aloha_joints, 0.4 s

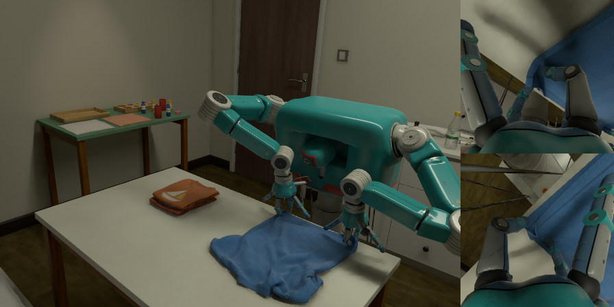R joints 101 29 -104 129 92 -55 113, 217 -65 27, -20 0 -98, 98 2 -20, 35, tips 0 -24 123, 94 0 110, 0 24 123, -95 0 110. L joints 45 51 -56 141 -103 103 93, 228 200 24, -20 0 -98, 98 2 -20, 21, tips 0 18 120, 94 0 110, 0 -16 120, -92 0 112. Torso joints 378. Base. Camera 1244 585 655, -70 -63 -33, -68 73 3
[0.777, 0.895, -0.975, 2.469, -1.796, 1.794, 1.626, 0.16, 0.000, 0.018, 0.120, 0.094, 0.000, 0.110, 0.000, -0.016, 0.120, -0.092, 0.000, 0.112, 1.765, 0.505, -1.810, 2.252, 1.605, -0.959, 1.973, 0.28, 0.000, -0.024, 0.123, 0.094, 0.000, 0.110, 0.000, 0.024, 0.123, -0.095, 0.000, 0.110, 0.378, 0.000, 0.000, 0.000]

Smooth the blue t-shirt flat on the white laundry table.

[0.800, 0.912, -1.002, 2.461, -1.762, 1.760, 1.625, 0.27, 0.000, 0.024, 0.123, 0.096, 0.000, 0.108, 0.000, -0.024, 0.123, -0.095, 0.000, 0.110, 1.753, 0.508, -1.806, 2.247, 1.629, -0.957, 1.952, 0.28, 0.000, -0.024, 0.123, 0.097, 0.000, 0.108, 0.000, 0.025, 0.123, -0.097, 0.000, 0.108, 0.378, 0.000, 0.000, 0.001]
